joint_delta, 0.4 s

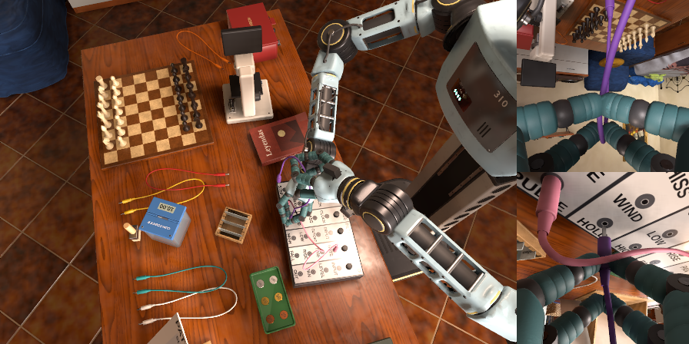R joints 59 26 -92 89 38 -40 -52, 532 23 865, 47 43 -77, -68 74 1, 3, tips 19 -8 130, 19 11 130, -19 4 130, -19 -5 130. L joints 82 51 -79 114 -93 36 90, 520 10 1160, 40 -77 -50, 88 47 0, 0, tips 19 4 110, 19 -6 110, -19 -7 129, -19 6 129. Torso joints 775. Base. Camera 688 334 1874, -10 -43 -90, -96 27 -2

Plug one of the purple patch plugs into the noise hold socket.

R486493498479485520502497t500525485i500462472m500465470r500535471 L498504478501492479498500t500486487i500521478m500504499r500496499
